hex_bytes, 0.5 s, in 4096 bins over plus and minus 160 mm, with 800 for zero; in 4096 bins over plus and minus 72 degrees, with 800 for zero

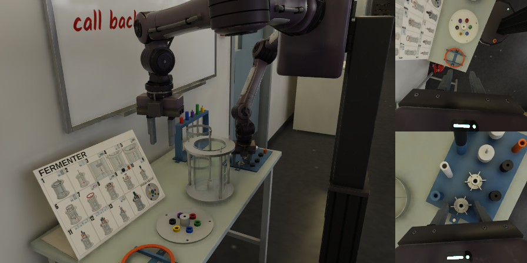R 199 664 1385, -1 93 36, 100 0 2, 60. L -98 308 780, 0 100 0, 97 0 -25, 40. Base. Camera 691, -1 34 94, 100 2 0

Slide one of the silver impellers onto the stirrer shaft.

8017FF7FA7FC8007FCE45800800800800800800A2F800800800
